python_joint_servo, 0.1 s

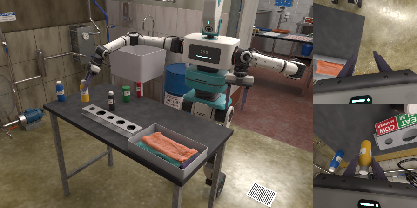R joints 105 67 -112 71 -103 62 -135, 588 -605 153, 40 -30 -87, 59 80 0, 46. L joints 96 64 -78 115 92 -101 66, 428 299 216, 14 4 -99, -25 97 0, 64. Torso joints 391. Base. Camera 1604 547 791, -77 -46 -45, -53 85 3
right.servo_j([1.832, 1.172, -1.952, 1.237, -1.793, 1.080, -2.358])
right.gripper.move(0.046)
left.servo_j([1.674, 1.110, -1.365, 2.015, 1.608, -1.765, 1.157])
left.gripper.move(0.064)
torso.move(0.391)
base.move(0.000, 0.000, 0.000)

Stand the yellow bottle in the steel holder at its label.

right.servo_j([1.873, 1.139, -1.962, 1.332, -1.828, 1.141, -2.238])
right.gripper.move(0.038)
left.servo_j([1.674, 1.111, -1.365, 2.016, 1.608, -1.764, 1.156])
